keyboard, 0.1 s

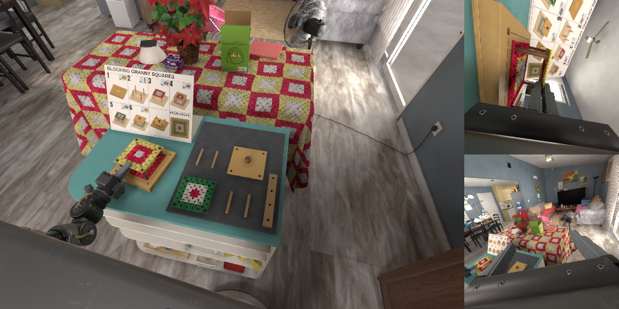R 520 183 210, -25 7 97, 96 -6 26, 110. L -405 700 492, 39 1 92, 1 -100 1, 5. Base. Camera 1585, 0 79 62, 100 0 0

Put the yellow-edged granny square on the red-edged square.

L> f3 x5
